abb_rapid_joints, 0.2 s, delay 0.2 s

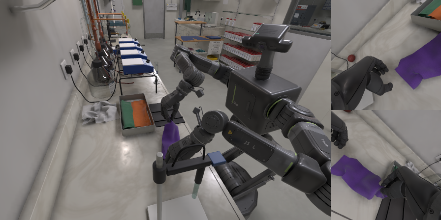R joints 119 20 -95 107 -107 83 -94, 492 3 87, 1 0 -100, 100 4 1, 0, tips 16 37 126, 21 53 126, 3 49 127, -12 47 122, -28 49 109. L joints 108 56 -89 113 69 -76 58, 520 221 47, -2 0 -100, -100 4 2, 35, tips 15 -22 124, 21 -71 125, 4 -72 125, -13 -73 122, -28 -75 110. Torso joints 208. Base. Camera 675 561 547, -23 -79 -57, -96 26 2
T_ROB_R: MoveAbsJ [119.4,20.4,-94.5,106.7,-107.1,83.2,-94.1], vmax, fine, tool0;
T_ROB_R: g_MoveTo 0.0;
T_ROB_R: Set_thumb [15.9,37.0,125.7];
T_ROB_R: Set_index [21.2,52.7,126.2];
T_ROB_R: Set_middle [3.5,49.5,126.7];
T_ROB_R: Set_ring [-12.5,47.2,121.6];
T_ROB_R: Set_little [-27.9,48.9,109.3];
T_ROB_L: MoveAbsJ [107.8,55.9,-89.2,113.4,69.4,-76.1,57.7], vmax, fine, tool0;
T_ROB_L: g_MoveTo 34.6;
T_ROB_L: Set_thumb [14.9,-22.0,124.3];
T_ROB_L: Set_index [20.9,-71.4,125.1];
T_ROB_L: Set_middle [4.0,-71.8,125.1];
T_ROB_L: Set_ring [-12.9,-72.7,121.7];
T_ROB_L: Set_little [-27.6,-75.0,109.6];
Set_torso [208.1];
Set_base [0.0,0.0,0.0];

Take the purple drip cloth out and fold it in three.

T_ROB_R: MoveAbsJ [119.4,20.4,-94.5,106.8,-107.1,83.2,-94.1], vmax, fine, tool0;
T_ROB_R: Set_thumb [16.2,54.0,120.0];
T_ROB_R: Set_index [20.3,43.8,123.0];
T_ROB_R: Set_middle [4.3,43.4,123.6];
T_ROB_R: Set_ring [-12.5,47.9,121.6];
T_ROB_R: Set_little [-27.8,49.7,109.3];
T_ROB_L: MoveAbsJ [106.6,48.4,-89.6,110.7,66.0,-79.4,66.5], vmax, fine, tool0;
T_ROB_L: g_MoveTo 34.0;
T_ROB_L: Set_thumb [14.9,-22.7,124.4];
T_ROB_L: Set_index [21.0,-71.5,125.0];
T_ROB_L: Set_middle [3.8,-72.1,125.1];
T_ROB_L: Set_ring [-12.8,-71.6,121.7];
T_ROB_L: Set_little [-27.6,-74.4,109.5];
Set_base [-0.1,0.0,0.0];
